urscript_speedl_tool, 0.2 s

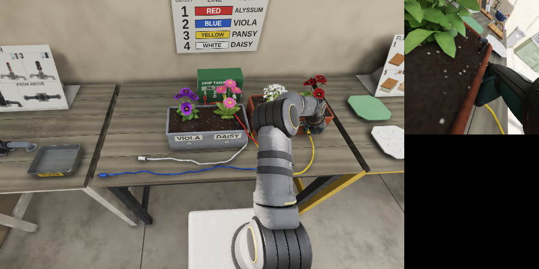R 471 669 517, -10 98 16, 99 11 -1, 15, tips 9 25 103, 19 52 105, 5 53 105. Base. Head -3 53. Camera 1558, 0 80 60, 100 0 0

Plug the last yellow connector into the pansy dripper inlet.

speedl(in_tool([-0.007, -0.042, -0.118, 0.03, -0.02, -0.17]), a=5)
rq_move(179)
set_thumb([0.010, -0.017, -0.001])
set_index([0.004, 0.015, 0.000])
set_middle([0.000, 0.012, -0.001])
set_base([0.000, 0.000, 0.00])
set_head([0.00, 0.00])
